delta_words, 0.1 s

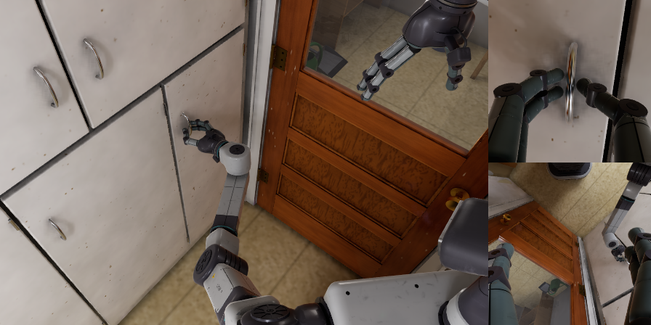R 286 437 490, 1 100 2, -99 1 -11, 126, tips 0 -75 146, 12 74 147, -12 74 147. L -142 1010 887, -68 24 70, -72 -1 -70, 14, tips 0 16 145, 12 -14 147, -12 -14 147. Camera 1946, 3 80 60, 100 -4 0

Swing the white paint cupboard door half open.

R right 0 L left 3 down 1 away 4 tipaway 0 close 8t500496500i500505500m500505500
